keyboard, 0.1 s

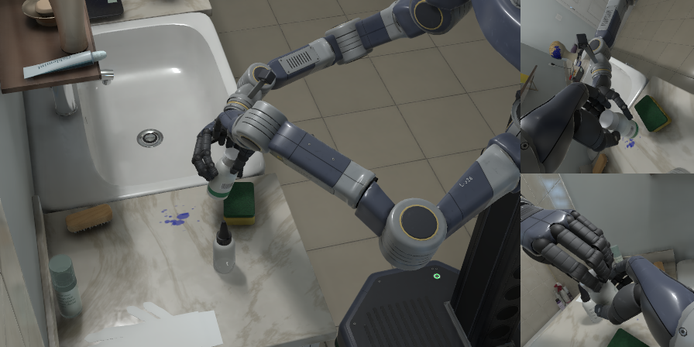R -39 1198 1141, 18 40 -90, -91 -29 -31, 38, tips 15 18 124, 21 71 125, 4 72 125, -12 70 122, -28 67 109. L -19 1153 1138, -30 95 5, -1 5 -100, 45, tips 15 -17 124, 21 -76 125, 4 -77 125, -12 -77 121, -28 -79 109. Camera 1345, 2 73 69, 100 -3 0

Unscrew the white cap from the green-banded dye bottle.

R> x15 L> x2 thumb -1 -3 0 index 0 2 0 middle 1 2 0 ring 0 3 0 little 0 3 0
